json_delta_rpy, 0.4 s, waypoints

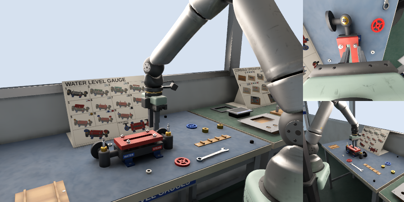R 410 -310 971, 0 0 -100, -61 79 0, 24. Camera 321 472 1262, 12 -96 -24, -99 -12 0

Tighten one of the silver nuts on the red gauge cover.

{"arm": {"position": {"x": -3.3, "y": 4.9, "z": -24.0}, "rotation": {"roll": 0.0, "pitch": 0.0, "yaw": 28.9}}}
